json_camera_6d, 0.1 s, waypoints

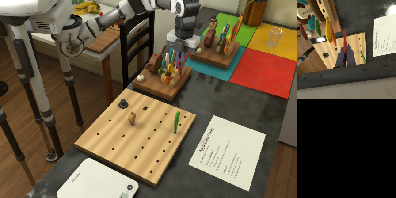R 120 -135 1058, -4 76 65, 88 34 -34, 5. Base. Camera 844, 2 -73 -68
{"arm": {"position": [0.120, -0.135, 1.058], "rotation": [0.480, -0.557, 0.677, 0.876, 0.338, -0.343], "gripper": 0.005}, "base": [0.000, 0.000, 0.000]}

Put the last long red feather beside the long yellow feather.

{"arm": {"position": [0.118, -0.174, 1.091], "rotation": [0.480, -0.591, 0.648, 0.877, 0.340, -0.340], "gripper": 0.000}, "base": [0.000, 0.000, 0.000]}
